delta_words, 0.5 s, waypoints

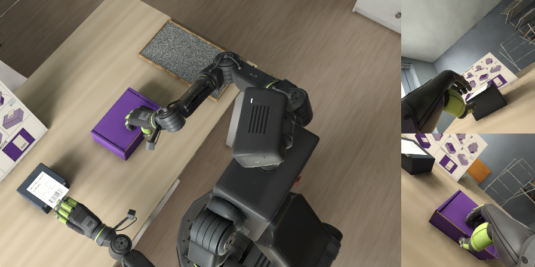R -157 1443 678, -11 99 5, -88 -12 46, 37, tips 15 21 124, 21 72 125, 4 73 125, -12 74 121, -28 75 109. L -366 1440 411, -72 51 48, 43 86 -28, 29, tips 15 -25 124, 21 -68 125, 4 -69 125, -13 -69 122, -27 -72 109. Base. Camera 2306, 4 91 42, 100 -4 0

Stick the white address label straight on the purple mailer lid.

R right 2 down 5 tipright 1 open 2t500500500i500500500m499504501r500500500l500500500 L left 26 down 8 away 16 tipaway 0 open 1t500500500i500500500m500500500l500500500 B500500500
